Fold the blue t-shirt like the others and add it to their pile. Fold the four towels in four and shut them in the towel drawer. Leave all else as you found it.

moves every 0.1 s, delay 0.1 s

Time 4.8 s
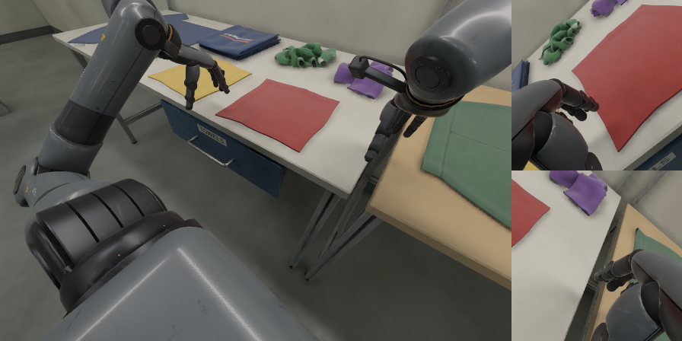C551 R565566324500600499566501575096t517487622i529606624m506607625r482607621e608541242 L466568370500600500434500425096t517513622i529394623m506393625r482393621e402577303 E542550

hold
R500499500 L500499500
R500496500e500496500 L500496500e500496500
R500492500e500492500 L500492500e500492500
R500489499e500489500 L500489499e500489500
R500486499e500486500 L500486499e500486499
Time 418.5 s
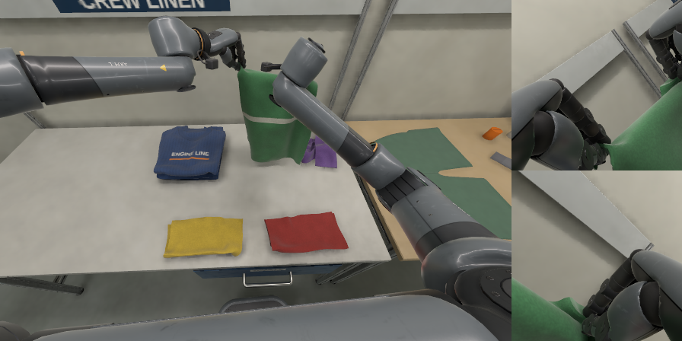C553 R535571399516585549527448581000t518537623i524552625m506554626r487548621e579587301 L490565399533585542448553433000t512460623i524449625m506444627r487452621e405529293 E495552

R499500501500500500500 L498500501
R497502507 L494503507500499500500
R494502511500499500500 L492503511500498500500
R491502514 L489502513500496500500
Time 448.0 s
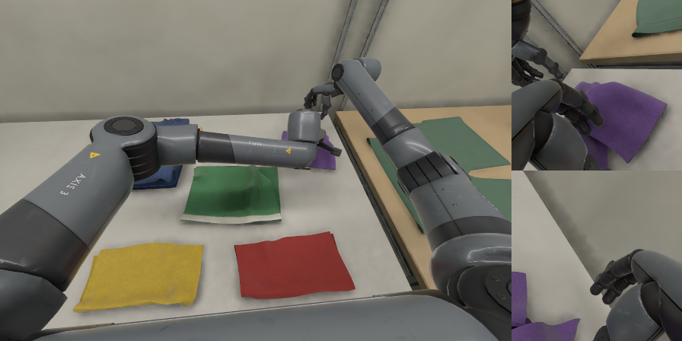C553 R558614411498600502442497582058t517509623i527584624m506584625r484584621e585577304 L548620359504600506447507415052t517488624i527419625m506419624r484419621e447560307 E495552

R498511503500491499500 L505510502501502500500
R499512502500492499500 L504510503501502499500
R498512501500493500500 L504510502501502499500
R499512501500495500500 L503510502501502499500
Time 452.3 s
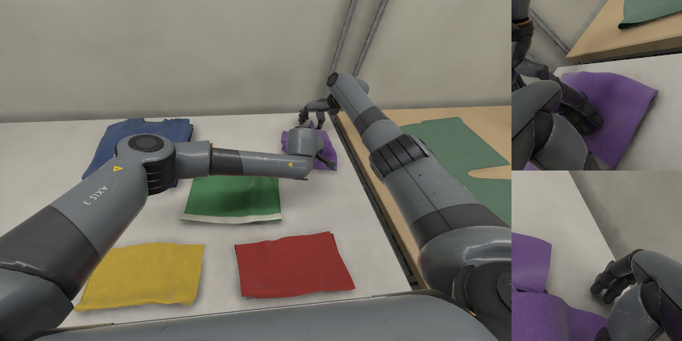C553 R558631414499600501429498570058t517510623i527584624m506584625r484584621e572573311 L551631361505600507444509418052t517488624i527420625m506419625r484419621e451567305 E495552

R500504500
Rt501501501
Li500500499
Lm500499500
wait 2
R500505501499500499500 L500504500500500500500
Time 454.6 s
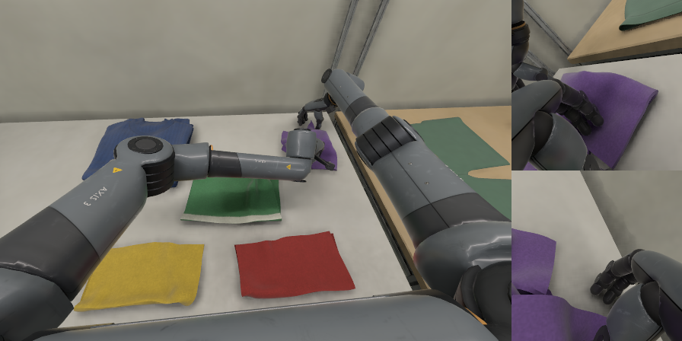C553 R558632414505600496428506570057t517510624i527584625m506584625r484584621e563566315 L551632361506599509444511418052t517488624i527419624m506419625r484419621e450568305 E495552

Ri500495500m500495500r500495500 Lt500495500m500505500r500505500
Rt500505500i500495500m500495500r500495500 L500505500t500496500i499506500m500505500r500506500
Ri500495500m500495500r500495500 Lt500496500m500505500
Rt500505500i500495500m500495500r500495500 Lt500496500i499506500m500505500r501506500
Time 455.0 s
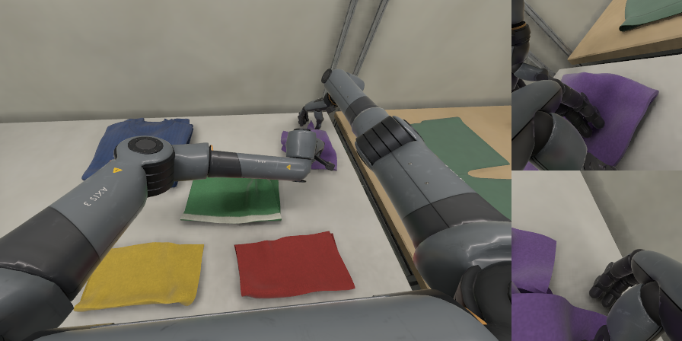C553 R558632414505600496429506570048t517512623i526577625m506577625r485577621e563565315 L551632361506599509444511418042t517482624i526423625m506423625r485426621e450568305 E495552

Ri500495500m500495500r500495500 Lt500496500i499507500m500505500r501506500
Rt500505500i500495500m500495500r500494500 Lt500496500i499507499m500505500r501506500
Rt500506500i500496500m500495500r500494500 L499506500t500496500i499508499m500505500r501506500
Ri500496500m500495500r501494500 Lt500496500i499507499m500505500r501506500
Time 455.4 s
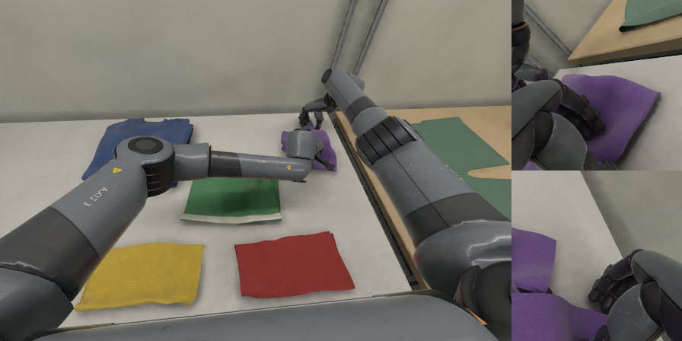C553 R558632414505600496429506570041t516513624i526571625m506571625r485570621e563566316 L551631361507599510444512418033t517477624i526429625m506428624r486433621e450569305 E495552

Rt500506500i500496500m500495500r501494500 Lt500496500m500505500r501506500
Rt500501500i500496500m500495500r501494500 Lt500496500i499505500m500504500r501506500
Ri500495500m500495500r501494500 Lt500496500i500505500m500504500r501506500
Ri500495500m500495500r501494500 Lt500495500i499505500m500504501r501506499
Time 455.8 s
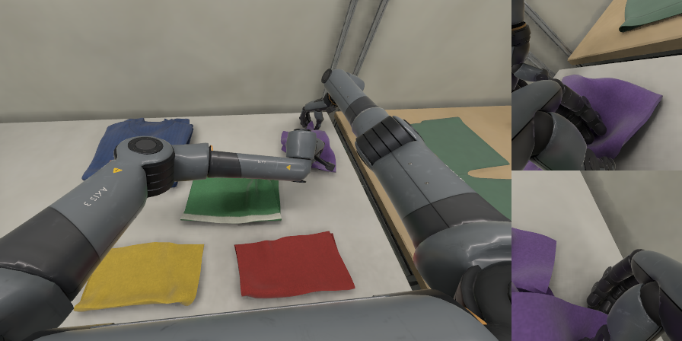C553 R558632414505600496429506570035t516514624i525566625m506564625r486563621e563566316 L551631361507599510444512418024t517473624i525433625m506433624r486441621e450569305 E495552

Ri500495500m500495500r501494500 L499506501t500495500i499507500m500504501r501506499
R501506501i500495500m500495500r501494500 Lt500495500m500504501r501506500
Ri500495500m500495500r501494499 L499506500t500495500i499508499m500505500
R500505501i500495500m500495500r501494499 L499506500499500501500t500495500i499509499m500506500r500505500
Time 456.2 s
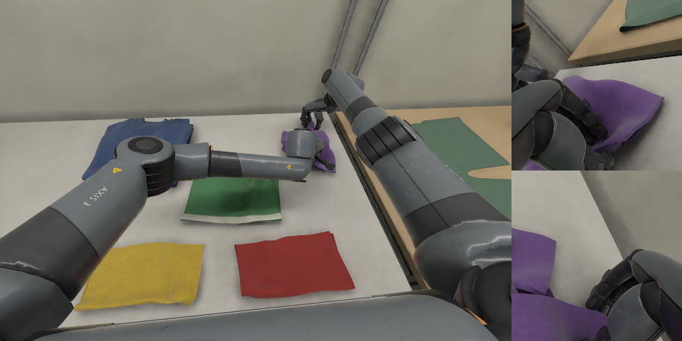C553 R558632414505600496429506570029t516514623i525560625m506558625r487555621e563565316 L552631361507599510444512418014t517467624i525437626m506437625r487448621e450568305 E495552

Ri500495500m500495500r501494500 Lt500495500i499508499m500506500
Ri500495500m500495500 Lt500495500i499508499m500505500
Rt501502500i499495500m500494500r500497500 L499506500t500494500i500502499m500501500
Ri499494500m500494500 Lt500493499
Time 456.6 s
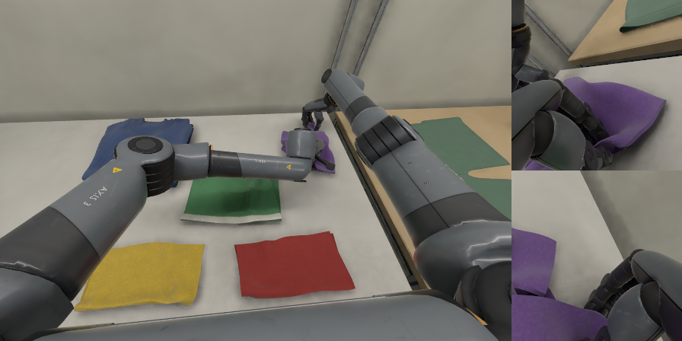C553 R558632414505600496429506570023t516513623i524554625m506552625r487549621e563565316 L552631361507599510444512418006t517464624i524443626m506441625r487452621e450568305 E495552

R501506501i499494499 L499506500t500495499i500505499m500502499r500499500
Rt502523497i499491496m500495497 L499505500t502482493i499514495m500507497
R501505501t504539490i499484492m500492494 Lt504468484i498523491m500512495
Rt506549482i498480488m500488492 Lt506458475i498528486m500515493
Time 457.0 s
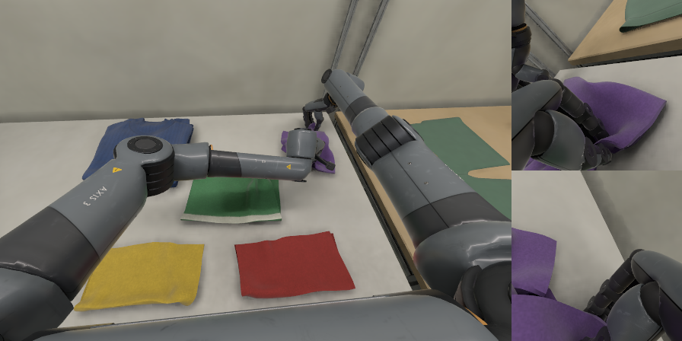C553 R558632414505600496429506570008t516521623i523544622m506546624r487548621e563565316 L551631361506599510444511418003t517461624i524443626m506441625r487451621e450568305 E495552

Rt505539483i499483490
Ri499482490m500491496
Rt505538483i498481489
Rt505539482
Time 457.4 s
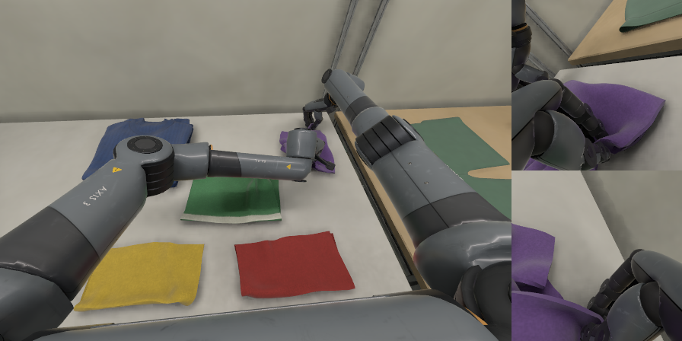C553 R558632414504600496428506570000t517529622i523544622m506544623r487548621e563565316 L551631361506599509444511418001t517460624i524443626m506441625r487451621e450568305 E495552

hold
Rt505539482
Rm500491494
hold
hold
L499506501
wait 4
R493503500500499501500e505513497 L499501500
R497497500501500502500e509525492 L499496500500500500500
R505489500502503502500e514529490 L500489500
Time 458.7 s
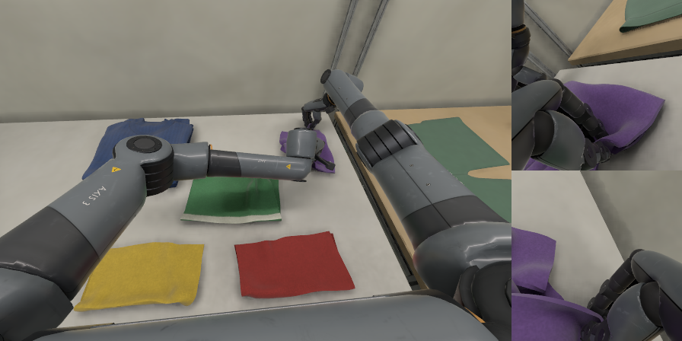C553 R556631413503600497428505569000t517530622i523544623m506544623r487548621e565570313 L551630360506599509444511418001t517460624i524443626m506442625r487451621e449568305 E495552

R507481500503504502500m500491494 L500482500
R503475498503503503500t505539481 L500476498501500499500
R500473497503503503500 L499473497
R500473497503503503500 L498472498501500499500
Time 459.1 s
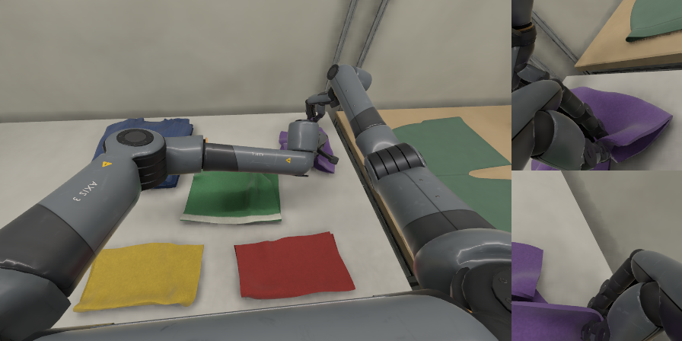C553 R557621413500600501432499573000t517531622i523545623m506545623r487548621e571578309 L551621360507599511444513418001t517460624i524443626m506442625r487451621e447564306 E495552

R499474498503502504500 L499473498
R500474498503502504500 L499474498501500500500e496485503
R499473498504503503500 L500473498501500499500e496483503
R499473497504503503500 L499473498501500499500
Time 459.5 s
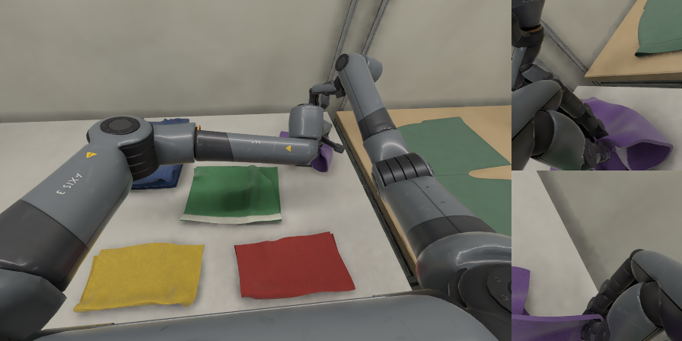C553 R557610412495600506435492575000t517531622i523545623m506545623r487548621e575582306 L550609359509599512444515418001t517460624i524443626m506442625r487451621e444558307 E495552

R498473497503503503500 L498473497
R499474498503502503500 L498474498501501499500
R499474498503502503500 L498474498502501499500
R498474498503502503500 L498474497502500499500
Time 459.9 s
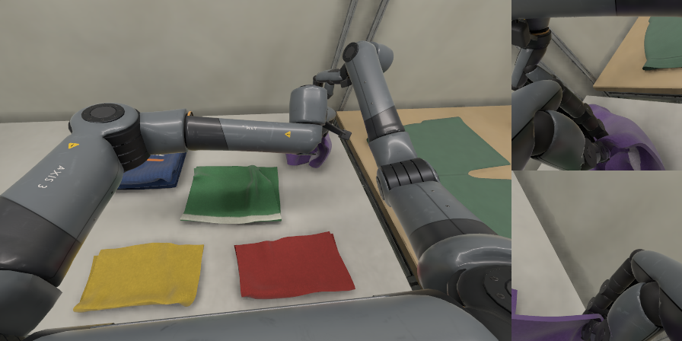C553 R556598411491599512438485577000t516531622i523545623m506545623r487548621e578582305 L550597358510598514444518419001t517460624i524443626m506442625r487451621e442553308 E495552

R498474498503502502500 L498474497502500499500
R497473497503502502500 L498474497502500498500
R497473497503502502500 L497474498502500498500e494487501
R497474498502502503500 L497474497502500499500
